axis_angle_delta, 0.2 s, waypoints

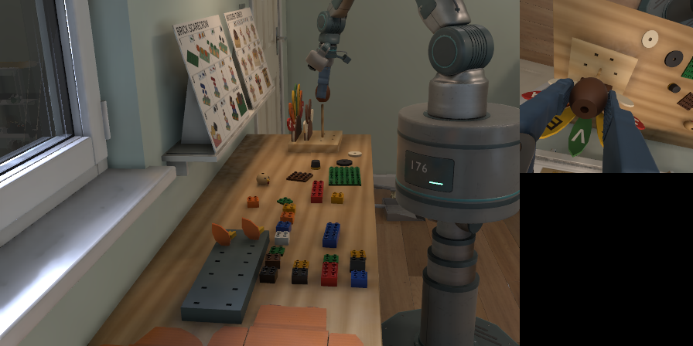R -56 -570 195, 8 -11 -99, 81 59 0, 52. Base. Camera 1433 776 569, -63 -71 -31, -74 67 -4

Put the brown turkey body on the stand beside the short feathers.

position: 0.0 0.0 -0.3; rotation: -0.79 -0.61 -0.01 0.7; gripper: 4.2
base: 0.0 0.0 0.0
